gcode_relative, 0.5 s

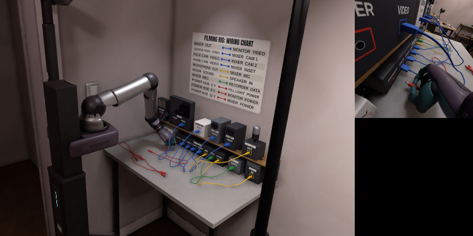R 633 36 20, 39 -1 -92, -2 -100 1, 0, tips 18 37 106, 19 55 108, 6 45 63, -10 41 57, -20 38 54. Base. Camera -597 -1245 858, 66 67 -34, 72 -69 5

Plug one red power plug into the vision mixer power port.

G91 G1 X10.9 Y1.6 Z0.3 A0.2 B-0.1 C0.2 S0.1
